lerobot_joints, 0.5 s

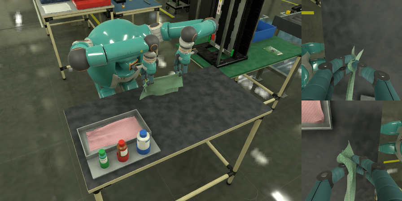R joints 138 51 -78 101 121 -95 -95, 424 -28 145, -16 1 -99, -98 7 16, 0, tips 0 -4 145, 12 6 148, -12 12 144. L joints 129 69 -70 106 -62 104 66, 443 157 150, -16 1 -99, 98 -8 -16, 0, tips 0 8 145, 12 -5 147, -12 -2 146. Torso joints 321. Base. Camera 1188 -483 798, -64 40 -66, 52 85 1
{"right_j1.pos": 138.1, "right_j2.pos": 51.4, "right_j3.pos": -77.8, "right_j4.pos": 101.0, "right_j5.pos": 121.2, "right_j6.pos": -94.5, "right_j7.pos": -94.5, "right_grip.pos": 0, "right_thumb_x.pos": 0.0, "right_thumb_y.pos": -4.4, "right_thumb_z.pos": 145.3, "right_index_x.pos": 11.5, "right_index_y.pos": 6.5, "right_index_z.pos": 147.9, "right_middle_x.pos": -11.5, "right_middle_y.pos": 11.8, "right_middle_z.pos": 143.5, "left_j1.pos": 129.0, "left_j2.pos": 69.0, "left_j3.pos": -69.8, "left_j4.pos": 106.4, "left_j5.pos": -61.9, "left_j6.pos": 104.3, "left_j7.pos": 66.4, "left_grip.pos": 0, "left_thumb_x.pos": 0.0, "left_thumb_y.pos": 7.5, "left_thumb_z.pos": 144.6, "left_index_x.pos": 11.5, "left_index_y.pos": -4.7, "left_index_z.pos": 146.9, "left_middle_x.pos": -11.5, "left_middle_y.pos": -2.1, "left_middle_z.pos": 146.2, "t1.pos": 320.9, "forward.pos": 0.0, "left.pos": 0.0, "turn_left.pos": 0.0}

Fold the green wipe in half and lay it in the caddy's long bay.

{"right_j1.pos": 131.8, "right_j2.pos": 47.7, "right_j3.pos": -79.9, "right_j4.pos": 91.7, "right_j5.pos": 116.0, "right_j6.pos": -93.7, "right_j7.pos": -102.6, "right_grip.pos": 0, "right_thumb_x.pos": 0.0, "right_thumb_y.pos": 10.0, "right_thumb_z.pos": 137.4, "right_index_x.pos": 11.5, "right_index_y.pos": -11.6, "right_index_z.pos": 139.8, "right_middle_x.pos": -11.5, "right_middle_y.pos": 10.6, "right_middle_z.pos": 142.5, "left_j1.pos": 124.1, "left_j2.pos": 64.6, "left_j3.pos": -73.6, "left_j4.pos": 96.5, "left_j5.pos": -67.8, "left_j6.pos": 102.1, "left_j7.pos": 57.7, "left_grip.pos": 0, "left_thumb_x.pos": 0.0, "left_thumb_y.pos": -6.4, "left_thumb_z.pos": 137.6, "left_index_x.pos": 11.5, "left_index_y.pos": 7.3, "left_index_z.pos": 141.0, "left_middle_x.pos": -11.5, "left_middle_y.pos": 8.8, "left_middle_z.pos": 140.4, "t1.pos": 322.1, "forward.pos": 0.0, "left.pos": 0.1, "turn_left.pos": 0.0}
